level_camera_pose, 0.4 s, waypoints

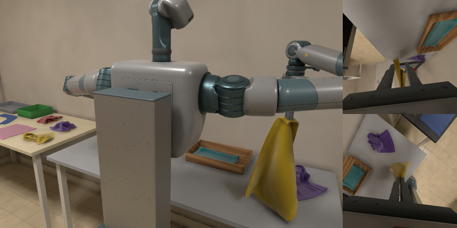R 479 286 956, 0 100 -1, -4 -1 -100, 4. L -10 475 1269, 72 57 -39, 48 -1 88, 39. Base. Camera 1532, 0 28 96, 100 -1 0
R620572489500600499496499400004 L498619567572557461548499588039 B500500500

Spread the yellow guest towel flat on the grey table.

R609559500500600499483499401000 L495616568581540457547500588039
